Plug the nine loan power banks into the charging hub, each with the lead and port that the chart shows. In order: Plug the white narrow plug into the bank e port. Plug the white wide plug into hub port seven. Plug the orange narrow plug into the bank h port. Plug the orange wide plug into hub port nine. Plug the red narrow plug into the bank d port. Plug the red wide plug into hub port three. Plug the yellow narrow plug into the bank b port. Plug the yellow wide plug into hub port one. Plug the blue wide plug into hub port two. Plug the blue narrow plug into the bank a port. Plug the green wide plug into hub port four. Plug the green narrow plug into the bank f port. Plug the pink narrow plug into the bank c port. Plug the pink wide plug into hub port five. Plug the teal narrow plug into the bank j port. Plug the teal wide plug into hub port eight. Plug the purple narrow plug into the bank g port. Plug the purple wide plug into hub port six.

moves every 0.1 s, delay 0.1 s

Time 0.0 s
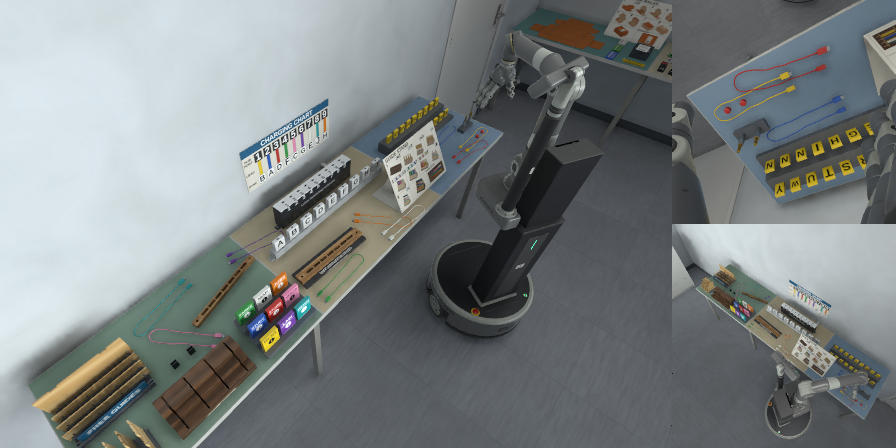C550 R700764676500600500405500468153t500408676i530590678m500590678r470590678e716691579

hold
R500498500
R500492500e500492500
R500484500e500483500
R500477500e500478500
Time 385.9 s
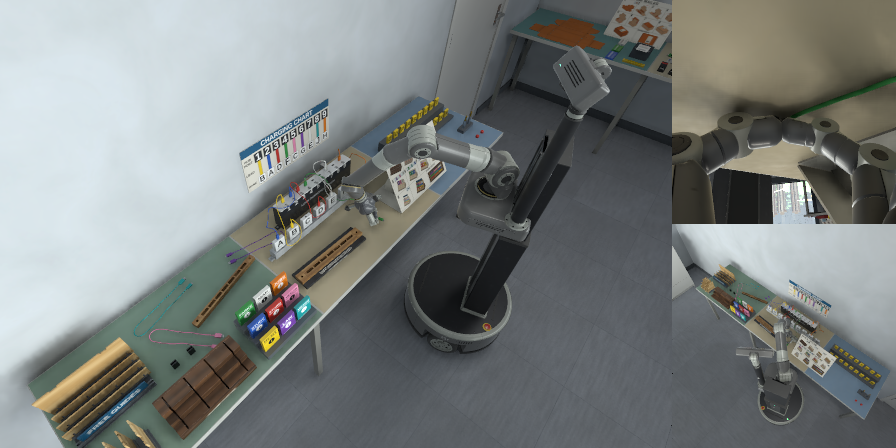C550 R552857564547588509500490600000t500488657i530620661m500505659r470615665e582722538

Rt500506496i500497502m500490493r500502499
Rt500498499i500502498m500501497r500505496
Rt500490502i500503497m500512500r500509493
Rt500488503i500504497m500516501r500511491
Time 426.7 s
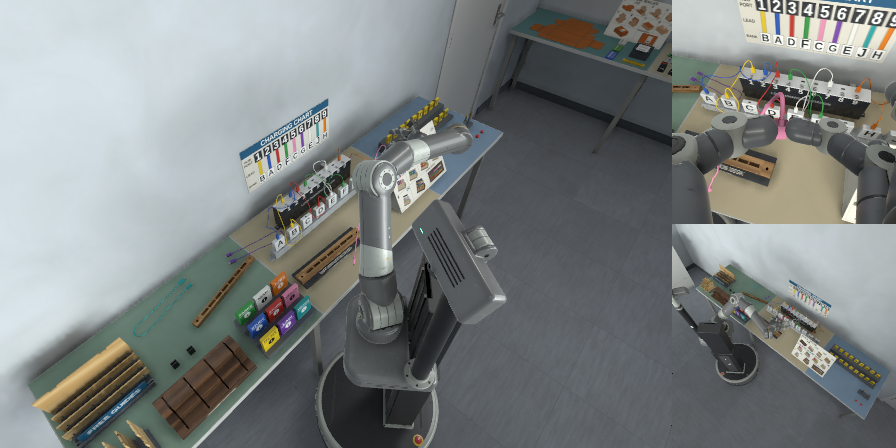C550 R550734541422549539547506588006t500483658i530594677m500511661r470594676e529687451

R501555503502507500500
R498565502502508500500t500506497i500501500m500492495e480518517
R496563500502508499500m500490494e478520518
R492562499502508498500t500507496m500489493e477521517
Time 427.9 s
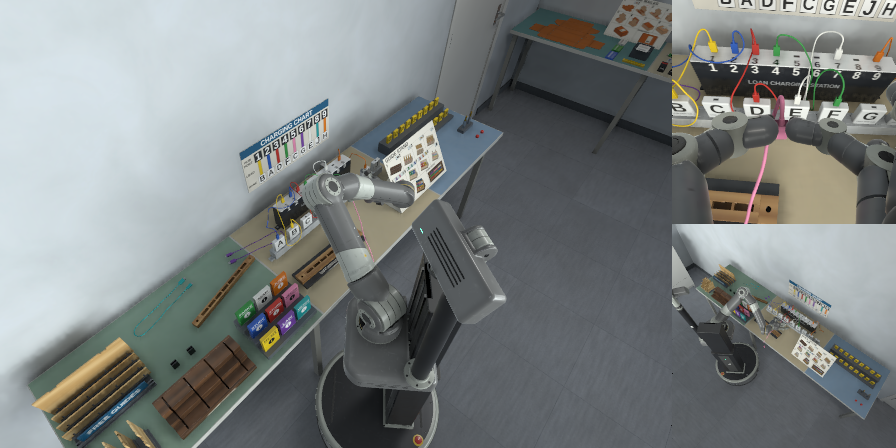C550 R516789546435547560567499574005t500483658i530595677m500511661r470594677e492708458

R440505509t500509495m500486492e460513475
R447513518t500508495m500487492e467522486
R454523526t500509495m500486491
R455530522t500510494m500484490
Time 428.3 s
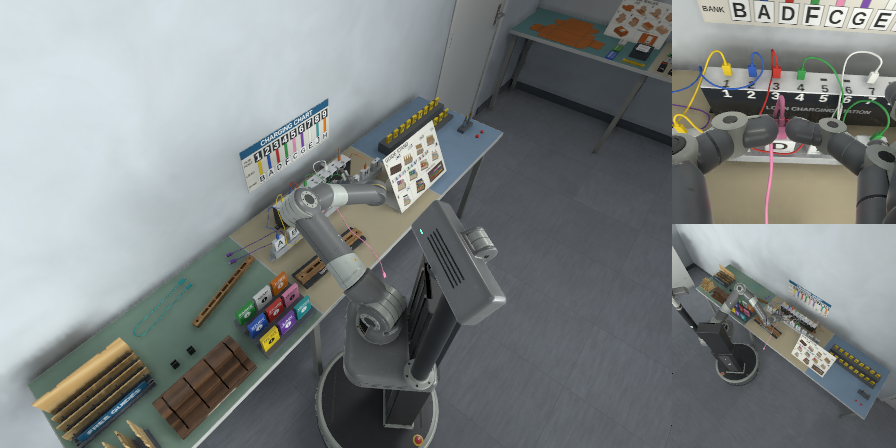C550 R492794552435547559567499574005t500483658i530594677m500511661r470594677e475715449

R454531509t500511494i500501500
R458529488e474518481
R465527473e474512474
R476527473t500509495i500499500m500486491
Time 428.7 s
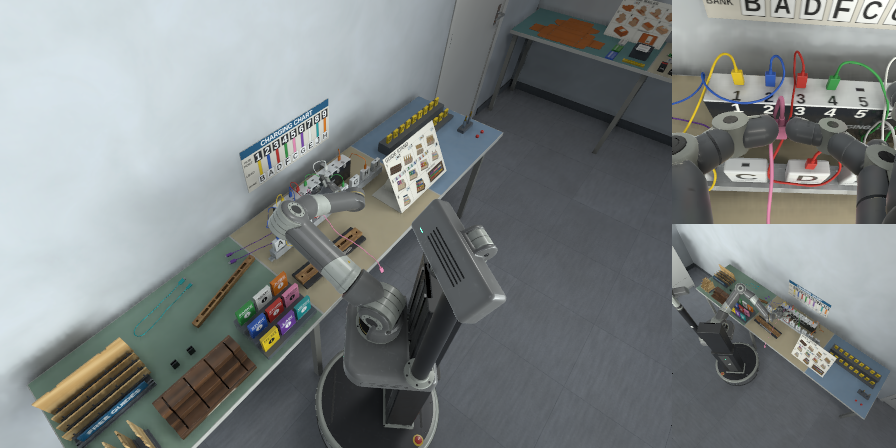C550 R473807553435547559567499574005t500483658i530595677m500511661r470594677e465726446

R486526483t500506496m500490494r500499500
R494517493t500505497m500492495
Rt500506497m500491495
Rr500501500
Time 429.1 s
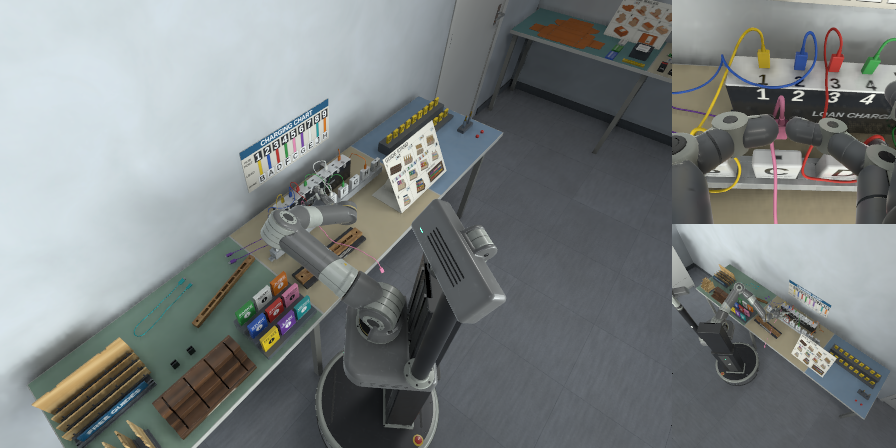C550 R467816546435547560567498574005t500483658i530594677m500511661r470593677e459730440

hold
hold
hold
hold
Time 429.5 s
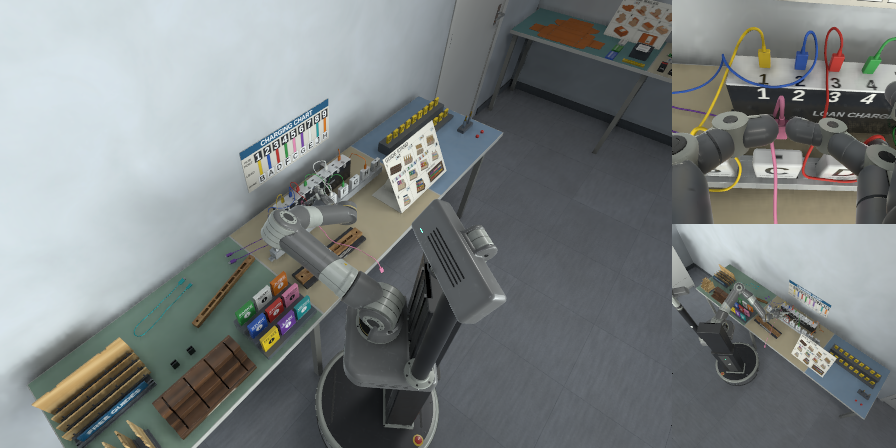C550 R467816546435547560567498574005t500483659i530594677m500511661r470595676e459730440

R501499500
hold
hold
hold
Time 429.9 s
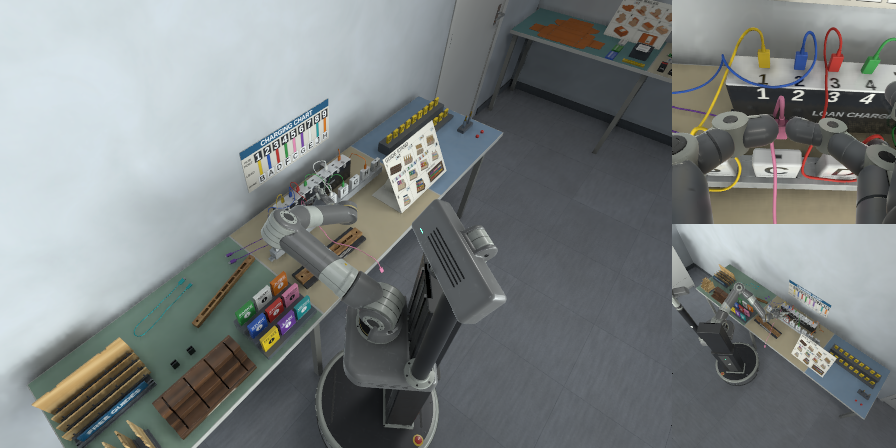C550 R467816546435547560567499574005t500483659i530594677m500511661r470595676e459730441

R500489500
R500478501
R500471502i500501500m500490495
R499469504m500491495
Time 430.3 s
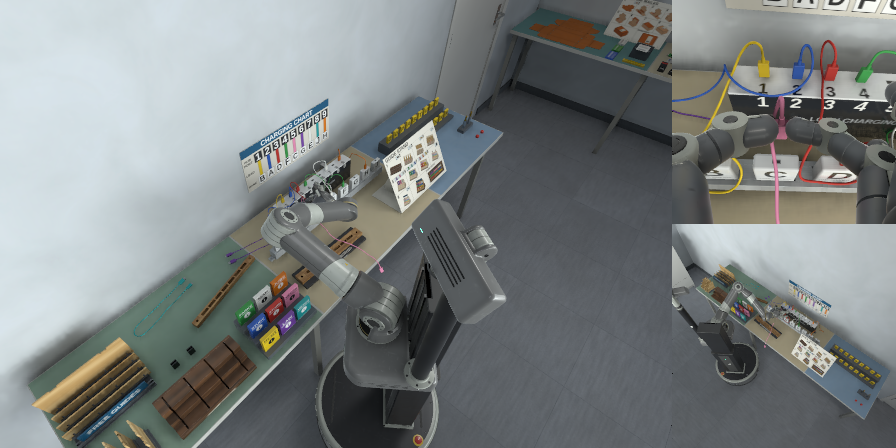C550 R468810547435547560567498574005t500483659i530594677m500511661r470595676e460727439

R498468506e504483491
R499468508e504485493
R499468509e505486495
R499469510
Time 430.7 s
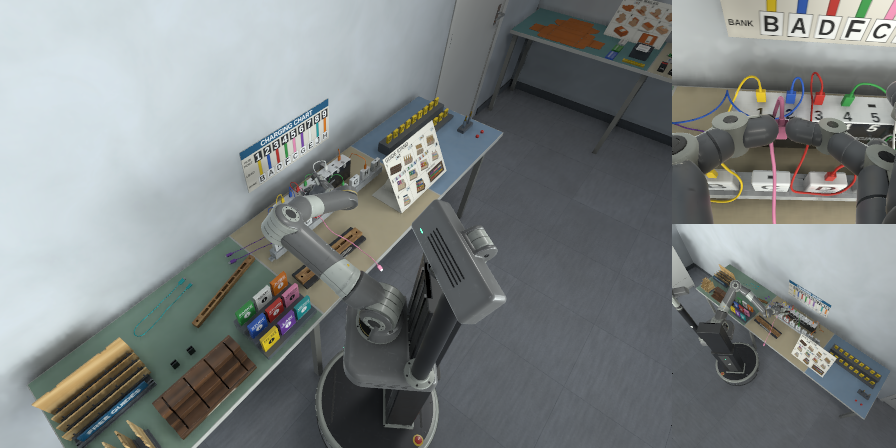C550 R467795550435547560567498574005t500483659i530595676m500511661r470595676e462719436

R499473509
R499478506
R499487504
hold
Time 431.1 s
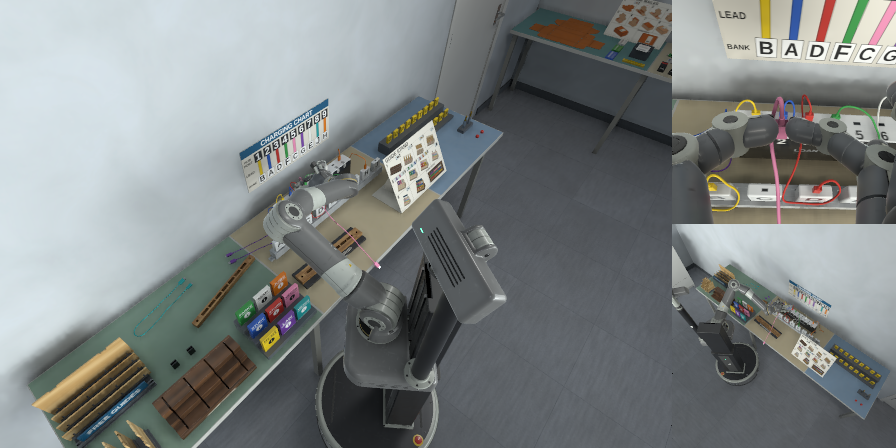C550 R467785553435547560567499574005t500483659i530595677m500511661r470595676e465713434

hold
hold
hold
hold
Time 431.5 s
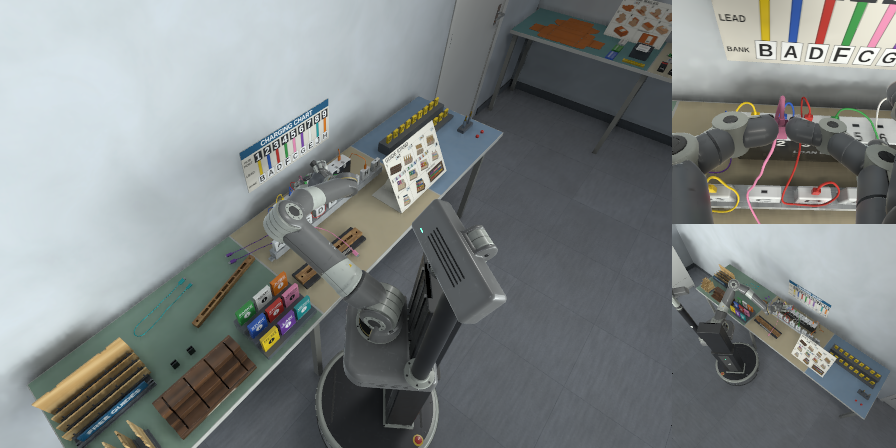C550 R467784553435547560567499574005t500483659i530595677m500511661r470595676e465713434

hold
hold
R501510493
R502520487
R502527485
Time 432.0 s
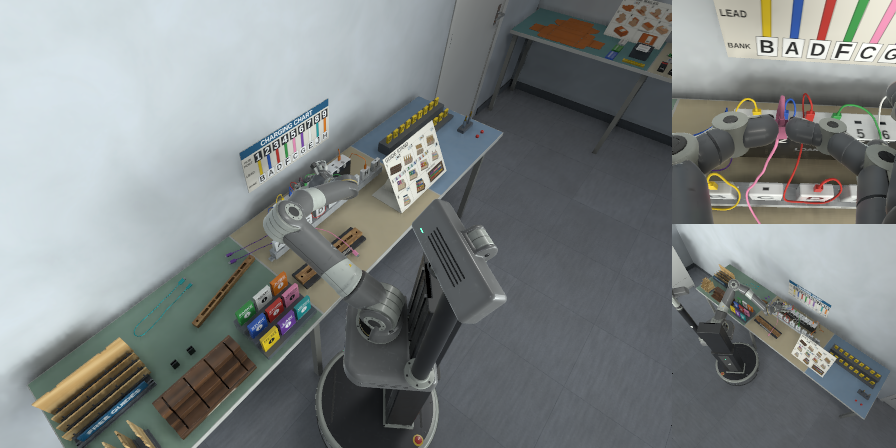C550 R467788551435547560567499574005t500483659i530595677m500511661r470595676e464713434

R502529486
R502532489e492517505
R502533493e493520508
R501534497e494521510
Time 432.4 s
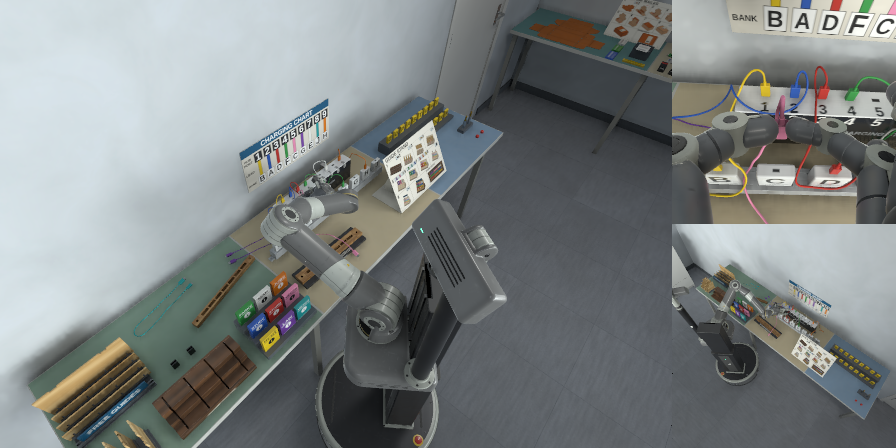C550 R468801546435547560567498574005t500483659i530595677m500511661r470595676e462719435

R500533500e495522511
R499528502
R499521502
R500511501
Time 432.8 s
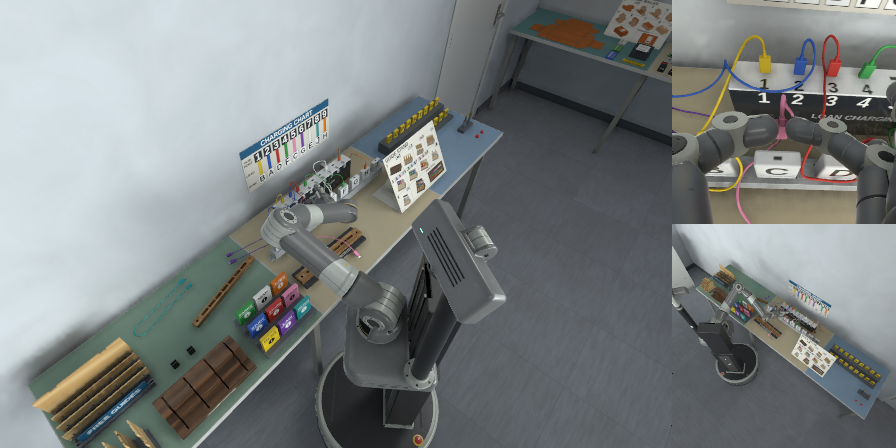C550 R467814546435547560567499574005t500483659i530595677m500511661r470595676e460728440

hold
hold
R500500500
hold
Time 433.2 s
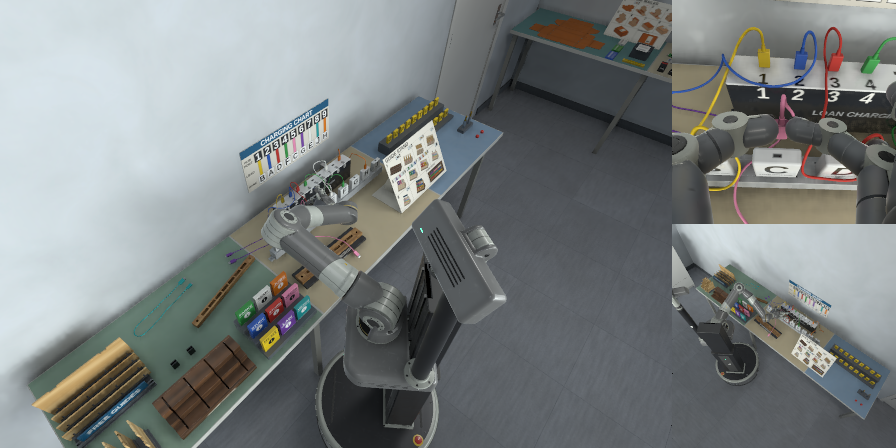C550 R468816546435547560567499574005t500483659i530595677m500511661r470595676e460730441

hold
R501508498500504500500
R501517497501507500500
R500520496502508500500m500490495
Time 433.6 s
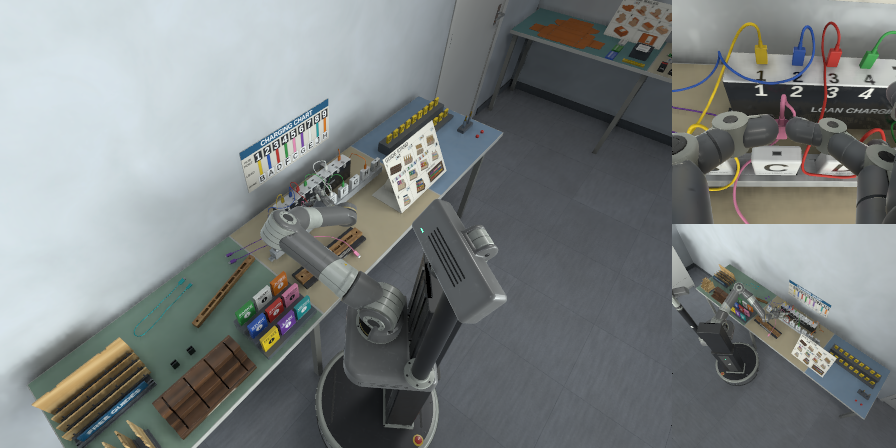C550 R468818546437547562570499572005t500483659i530595677m500511661r470595676e459730440

R500518496502507500500m500491495
R501513497501505500500t500507496m500489494
R500507499t500506497m500491495
R499504500
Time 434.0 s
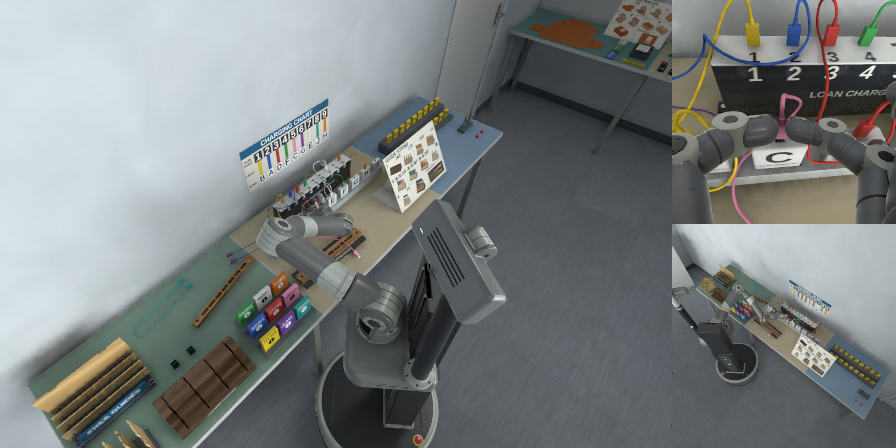C550 R468825545443545568576497565005t500483659i530595677m500511661r470595676e455735437

R499504500
R500504500t500507496m500489494
R500504500t500508496m500488493
Rt500509495m500486492
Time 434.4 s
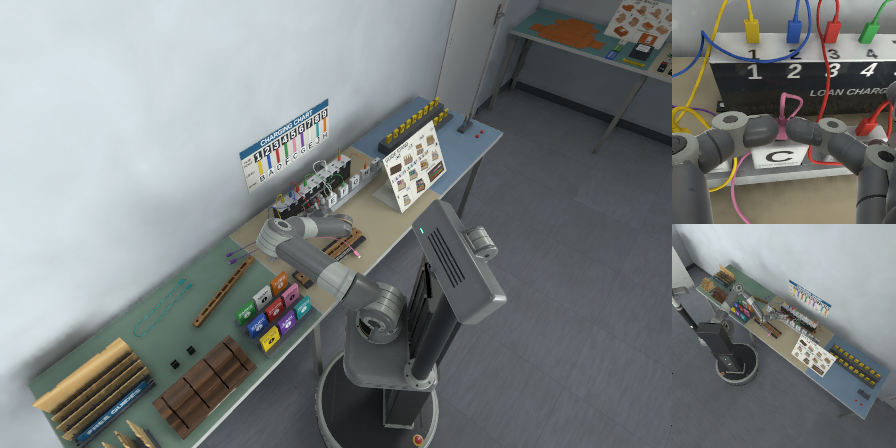C550 R468826545443545569576497565005t500483659i530595676m500511661r470595676e455737437

Rm500485491
Rt500511494m500483490
hold
R500503500499500499500
R499502500495500494500
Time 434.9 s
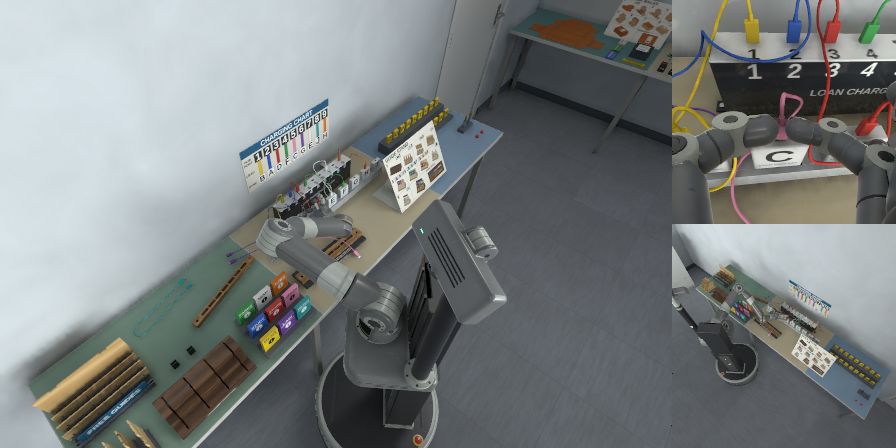C550 R468826545443545569576497565005t500483659i530595676m500511661r470595676e455737437

R499501500491500490500
R499501500488500488500
R500501500488500487500
R499501501488500486500
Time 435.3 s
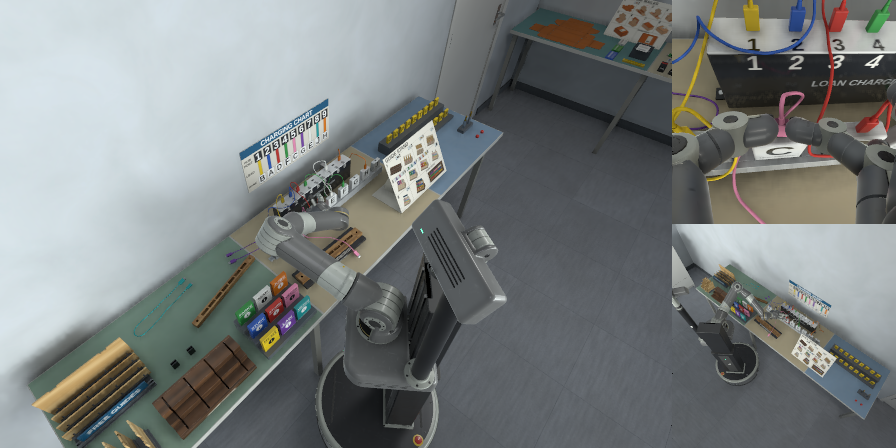C550 R468826545449559563575495566005t500483659i530595676m500511661r470595676e456730435

R499501501488500486500
R500502501489500487500e501493496
R500502501489500487500
R500502501488500487500
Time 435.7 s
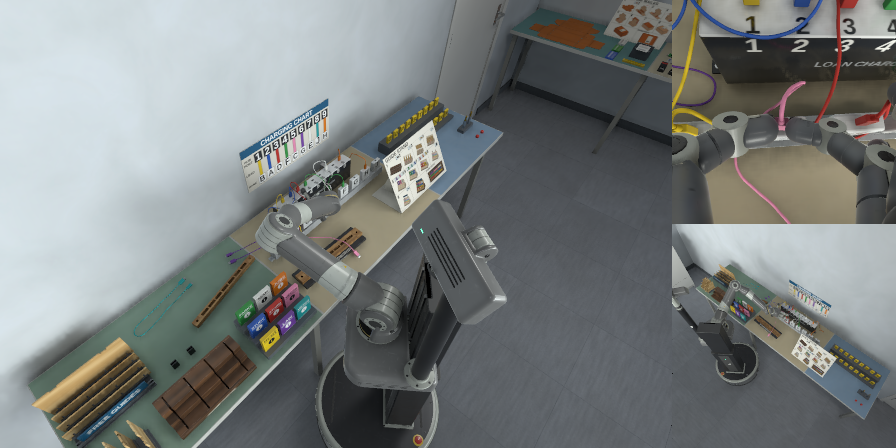C550 R468826545462577551574492567005t500483659i530595676m500511661r470595676e457724432

R500502502488500487500
R500502502488500487500
R500503501489500487500
R500505501493500492500
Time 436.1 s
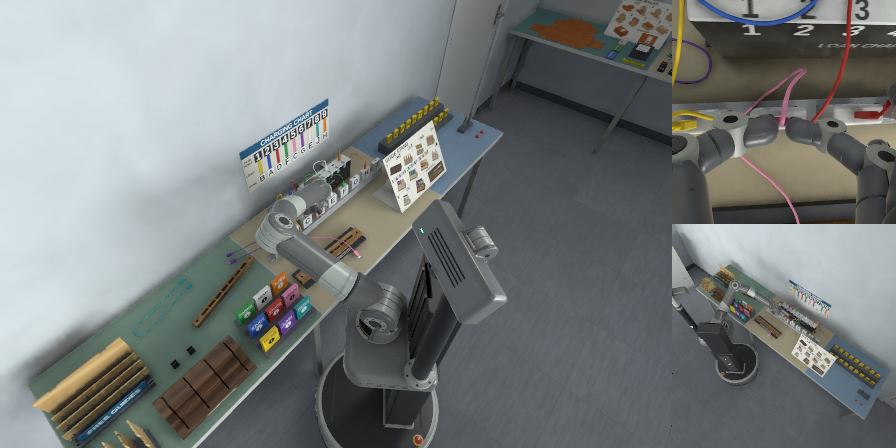C550 R468826545479591536572489569005t500483659i530596676m500511661r470595676e457725433

R501507500497500497500
R501509500
R500510500
R500511500
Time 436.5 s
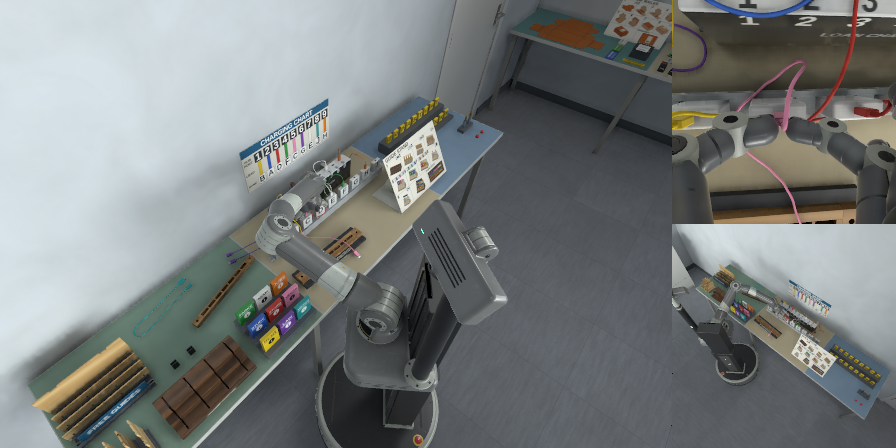C550 R468827545485594532571488569005t500483659i530596676m500512661r470595676e456728434

R500512500
R499512500
R499510500500501500500
hold
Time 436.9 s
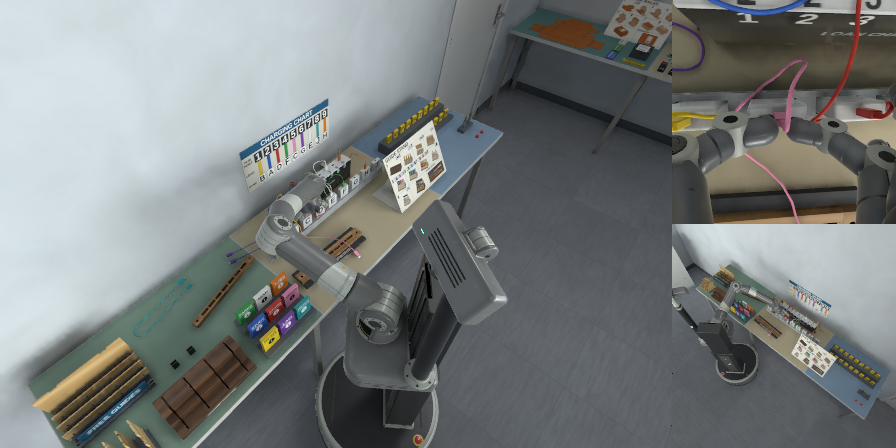C550 R468828545486594532571487569006t500483659i530596676m500512661r470595676e456728434

R499510500499500500500
hold
hold
R499505500t500510494i500501499m500484491r500503498
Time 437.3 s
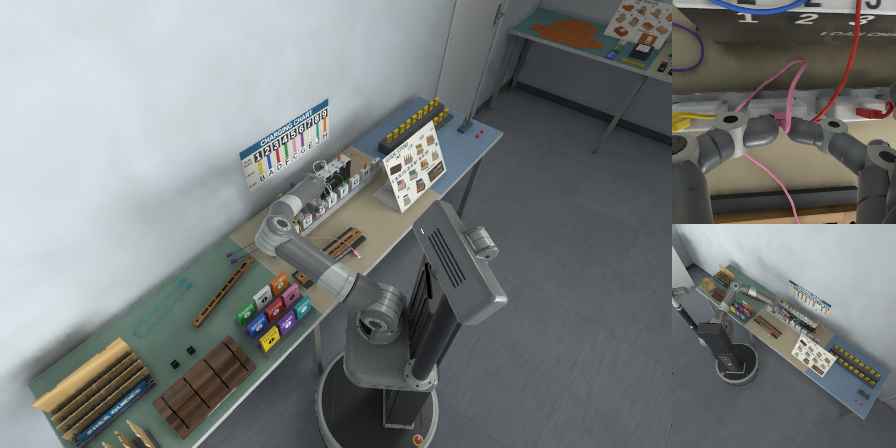C550 R468828545486594532571487569006t500483658i530596676m500512661r470595676e456729433

R499501500t500504497i500513493m500493495r500514492
Rt500497499i500517490m500504498r500524485
R500500500t500495500i500521487m500508499
R500498500t500494500i500517487m500509500r500515490
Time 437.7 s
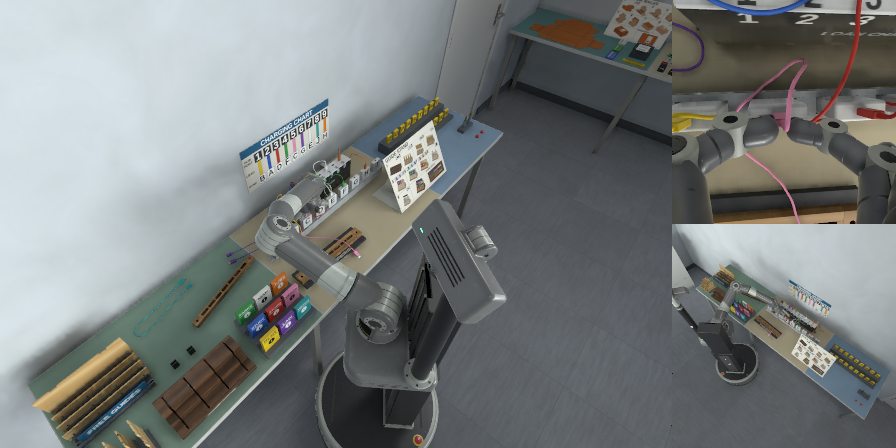C550 R468828545486594532571487569006t500483658i530606670m500512660r470606670e456728433

R500496500i500513490m500506501r500509493
Rt500498500m500502501r500507495
hold
hold
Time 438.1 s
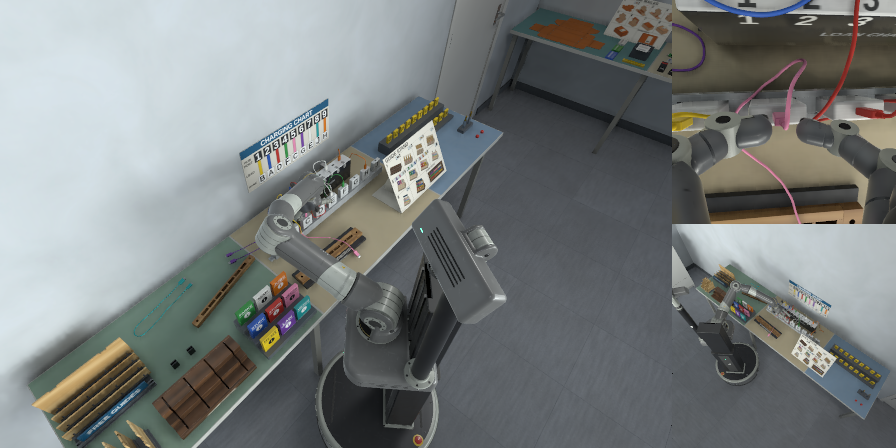C550 R468827545486594532571487569019t500478658i530622660m500520660r470623659e456728433

R503491493499500500500t500496500m500503500
R508481484497500500500t500495500m500505500e502486490
R515473476491501499500
R523473472485501497500
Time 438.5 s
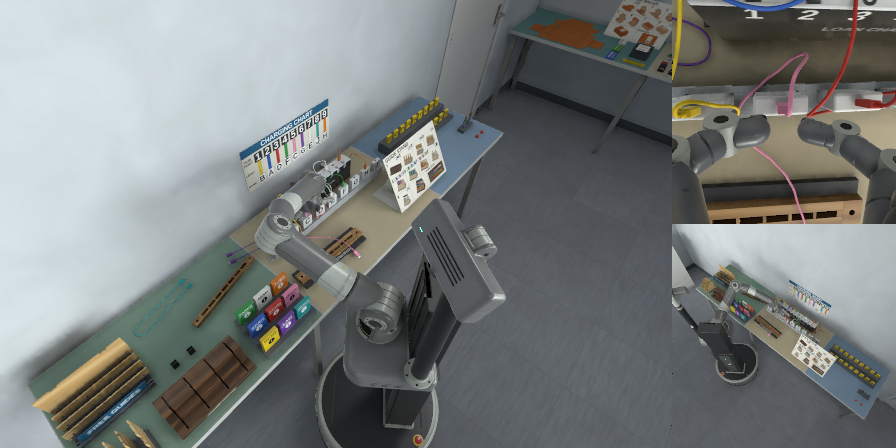C550 R469823542486594530571489569024t500476658i530624658m500522660r470625657e457724431

R535482473481500495500
R544495474480499493500
R548508478482497489500
R548517482486496486500e502515519
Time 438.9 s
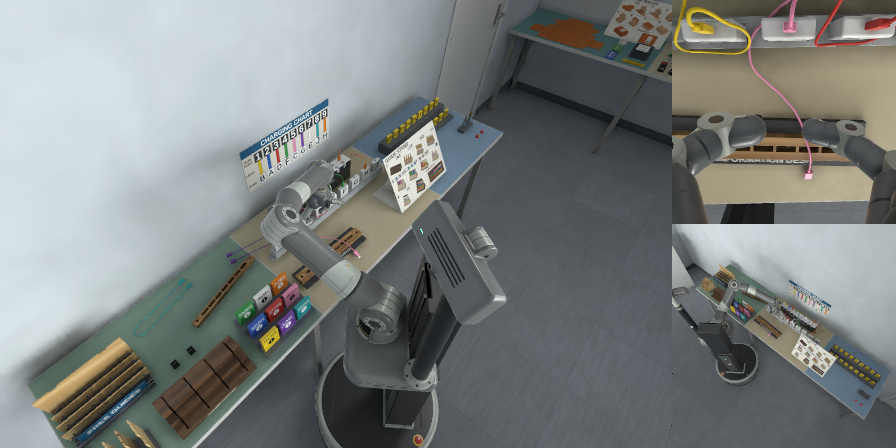C550 R484816529492599506571501570029t500473658i530624658m500525660r470625657e463716435

R548522483490498484500e494523512
R548524484494500483500e490526507
R546527484494504484500e490530508
R542532484494508486500e492535512
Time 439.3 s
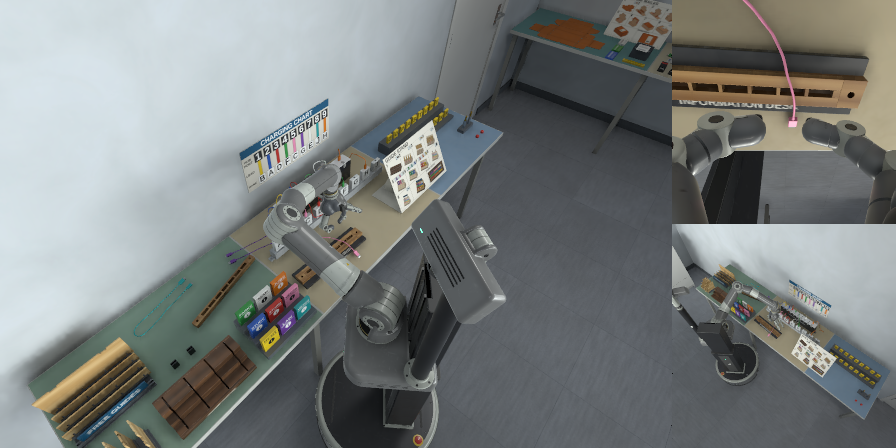C550 R505824521514599492569496572029t500473658i530624658m500525660r470625657e462724440

R536538485494509489500e495538516
R528540485494509492500
R519535488496506495500
R511527492
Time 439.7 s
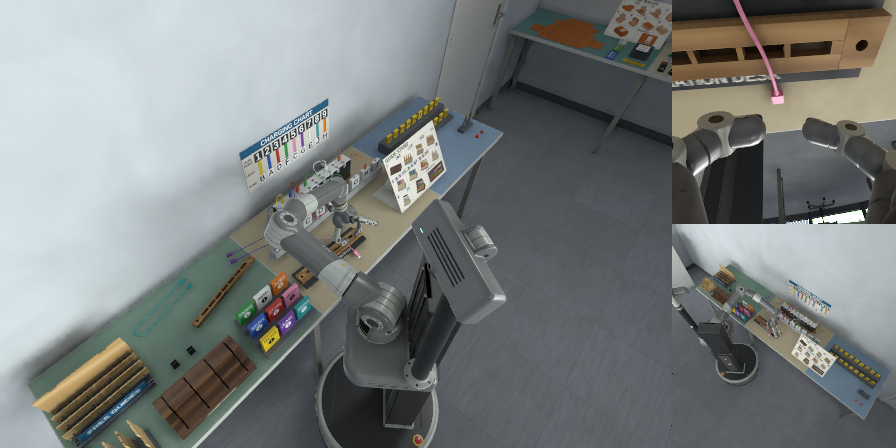C550 R521840514528594479577491563029t500473658i530624658m500525660r470625657e460739446

R505515495500501499500
hold
hold
hold
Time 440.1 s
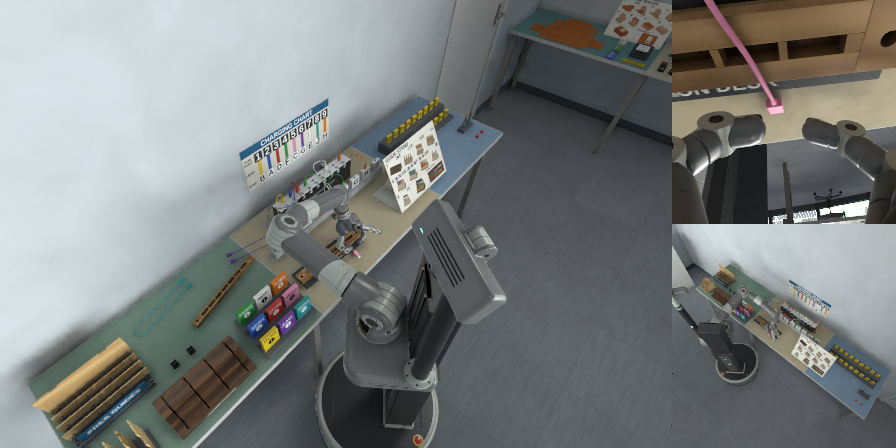C550 R524847512529593477578490562029t500473658i530624658m500525660r470625657e460744448

R498503498504496504500t500503500i500501499m500496500
R498506496508492509500t500504499i500500499m500496498r500499501
R499506496510491510500t500503500i500501499m500497500r500499500
R500506497510491510500t500503499i500501499m500496498r500498501
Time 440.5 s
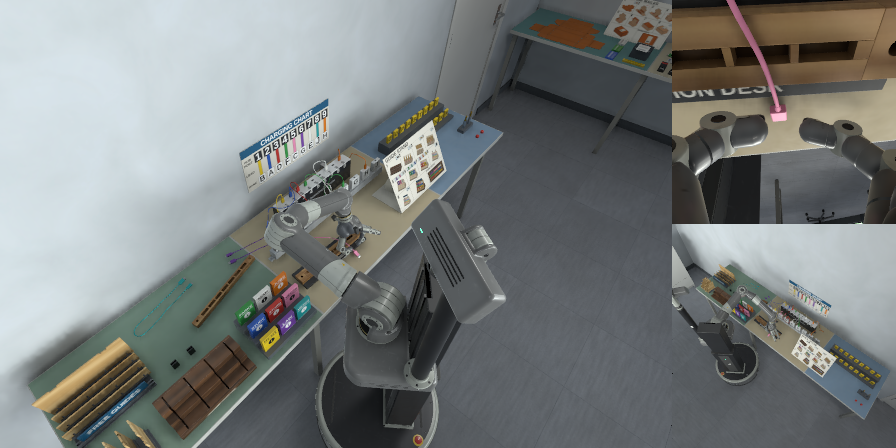C550 R523849511523596487574492567024t500475657i530622659m500522660r470625657e460740446

R500506498510491510500t500500501i500503497m500500501r500501499
R501506498509492509500t500501500i500502498m500497499r500500501e508481500
R501506499506495505500t500500501i500504496m500501501r500501499
R500508499
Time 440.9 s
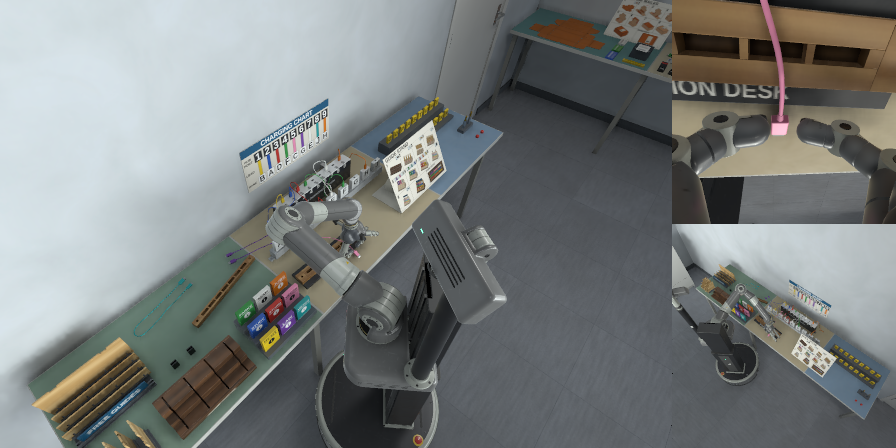C550 R523852511510599502566492575021t500477658i530621661m500520659r470625657e462731445

R500507500r500501499
R500504500i500503497r500505496
Rr500505496
hold
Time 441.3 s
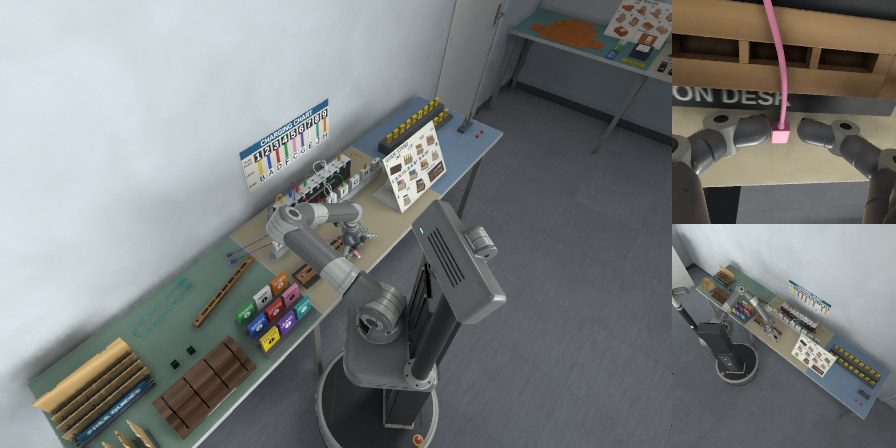C550 R523854511510599503566491575021t500476658i530620661m500521660r470623658e463731446

Ri500503497
hold
Rt500505500i500505495m500496500r500501499
Rm500495500
Rt500505500m500495500
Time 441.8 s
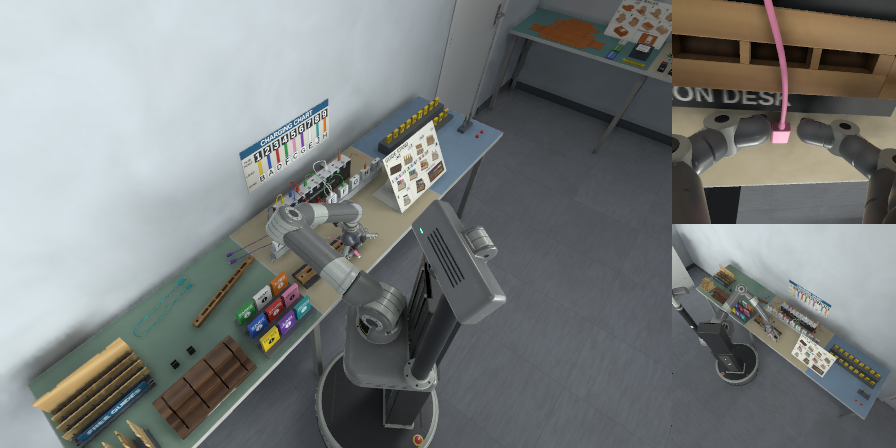C550 R523854511510599503566491575018t500478658i530619662m500520660r470623658e462731446

Rt500504500m500495500
Rt500503500m500495500
Rt500503500m500495500
Rt500501499m500498500
